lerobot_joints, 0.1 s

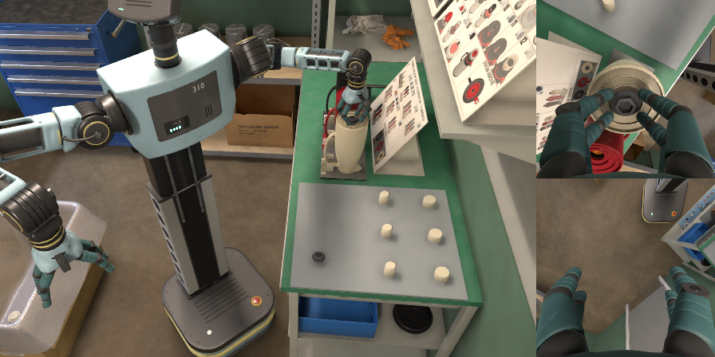R joints 8 106 4 110 -71 95 111, 380 -418 492, 0 0 -100, 0 100 0, 112, tips 19 -66 131, 19 66 131, -19 66 131, -19 -66 131. L joints -54 33 64 112 -119 97 -138, 153 581 263, 0 0 -100, -30 -95 0, 31, tips 18 23 131, 19 -23 131, -19 -25 131, -19 24 131. Torso joints 908. Base. Camera 1029 -362 1284, -58 38 -72, 58 81 -4
{"right_j1.pos": 7.9, "right_j2.pos": 105.7, "right_j3.pos": 3.6, "right_j4.pos": 110.4, "right_j5.pos": -71.2, "right_j6.pos": 95.2, "right_j7.pos": 110.7, "right_grip.pos": 100, "right_thumb_x.pos": 18.6, "right_thumb_y.pos": -65.9, "right_thumb_z.pos": 131.2, "right_index_x.pos": 18.6, "right_index_y.pos": 65.7, "right_index_z.pos": 131.2, "right_middle_x.pos": -18.6, "right_middle_y.pos": 65.7, "right_middle_z.pos": 131.2, "right_ring_x.pos": -18.6, "right_ring_y.pos": -65.7, "right_ring_z.pos": 131.2, "left_j1.pos": -53.5, "left_j2.pos": 32.8, "left_j3.pos": 64.2, "left_j4.pos": 111.7, "left_j5.pos": -119.3, "left_j6.pos": 97.3, "left_j7.pos": -138.0, "left_grip.pos": 27, "left_thumb_x.pos": 18.5, "left_thumb_y.pos": 23.5, "left_thumb_z.pos": 131.3, "left_index_x.pos": 18.6, "left_index_y.pos": -23.3, "left_index_z.pos": 131.1, "left_middle_x.pos": -18.6, "left_middle_y.pos": -24.6, "left_middle_z.pos": 131.1, "left_ring_x.pos": -18.6, "left_ring_y.pos": 23.7, "left_ring_z.pos": 131.1, "t1.pos": 908.5, "forward.pos": 0.0, "left.pos": 0.0, "turn_left.pos": 0.0}

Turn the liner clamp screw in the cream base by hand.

{"right_j1.pos": 7.9, "right_j2.pos": 105.6, "right_j3.pos": 3.5, "right_j4.pos": 110.4, "right_j5.pos": -71.3, "right_j6.pos": 95.2, "right_j7.pos": 110.7, "right_grip.pos": 100, "right_thumb_x.pos": 18.6, "right_thumb_y.pos": -65.8, "right_thumb_z.pos": 131.2, "right_index_x.pos": 18.6, "right_index_y.pos": 65.7, "right_index_z.pos": 131.2, "right_middle_x.pos": -18.6, "right_middle_y.pos": 65.7, "right_middle_z.pos": 131.2, "right_ring_x.pos": -18.6, "right_ring_y.pos": -65.7, "right_ring_z.pos": 131.2, "left_j1.pos": -46.6, "left_j2.pos": 29.9, "left_j3.pos": 64.5, "left_j4.pos": 111.7, "left_j5.pos": -124.4, "left_j6.pos": 102.5, "left_j7.pos": -105.2, "left_grip.pos": 27, "left_thumb_x.pos": 18.5, "left_thumb_y.pos": 23.2, "left_thumb_z.pos": 131.0, "left_index_x.pos": 18.6, "left_index_y.pos": -22.8, "left_index_z.pos": 130.9, "left_middle_x.pos": -18.6, "left_middle_y.pos": -23.3, "left_middle_z.pos": 131.2, "left_ring_x.pos": -18.6, "left_ring_y.pos": 23.0, "left_ring_z.pos": 131.5, "t1.pos": 908.9, "forward.pos": 0.0, "left.pos": 0.0, "turn_left.pos": 0.0}
